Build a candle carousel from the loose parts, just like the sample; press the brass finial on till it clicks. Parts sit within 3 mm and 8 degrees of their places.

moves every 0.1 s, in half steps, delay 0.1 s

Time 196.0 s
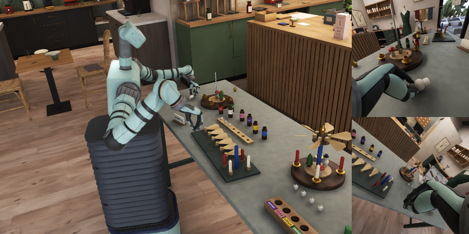C527 R509653526500600500600500503000t512536604i518544605m503541605e430655520 L514723772469579448414500551003t513471604i514448605m506463555e444681778

L498464499501502498500
L499462497509502494500m500499498
L500460493519504488500
L501456491525504483500
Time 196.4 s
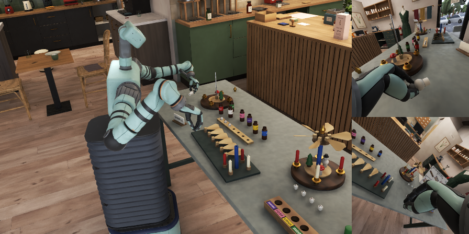C527 R510653526500600500600500503000t512536604i518544605m503541605e431655520 L514715772472585455415500553003t513471604i514448605m506462553e440678780

L506454487526504481500
L511454483529506480500
L513458480529506480500
L515462476527504479500
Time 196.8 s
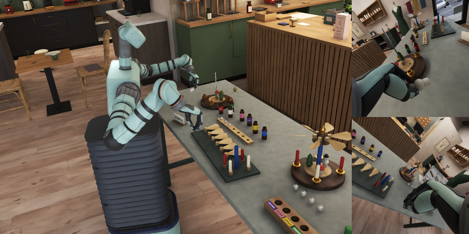C527 R509653526500600500600500503000t512536604i518544605m503541605e431655520 L518706768485597479417500556003t513471604i514448605m506462552e436675783

L517466473527504479500e497504498
L518470471527506479500
L522474469525506478500
L523478467525504478500
